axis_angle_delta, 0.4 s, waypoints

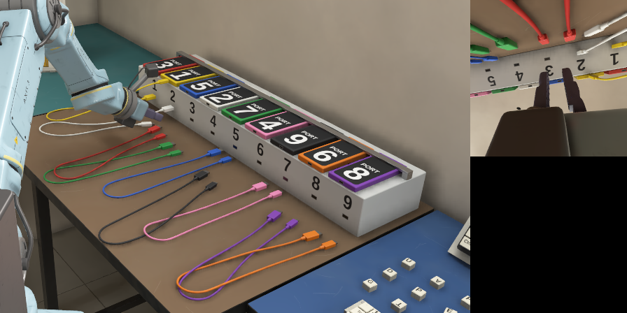R 752 -152 61, 58 -63 -53, 73 68 0, 20. Base. Camera -579 -297 679, 88 -3 -47, 0 -100 6

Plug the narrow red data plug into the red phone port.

position: -1.1 0.1 -0.9; rotation: 0.76 0.07 0.65 0.3
base: 0.0 0.0 0.0
